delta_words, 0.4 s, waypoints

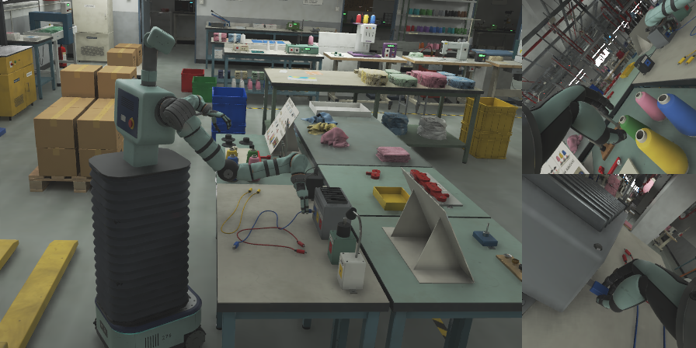R 229 861 1944, 19 98 -1, -3 -1 -100, 9, tips 13 28 104, 18 51 105, 3 49 104. L -154 715 2591, 42 91 -8, -87 42 24, 40, tips 13 -13 105, 18 -66 105, 3 -65 105. Base. Camera 914, 2 34 94, 100 -5 0

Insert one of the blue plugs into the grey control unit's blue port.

R right 5 close 9t502511497i499490497m500498499 L right 0 open 1t500501499i500499500m500500500 B500500500
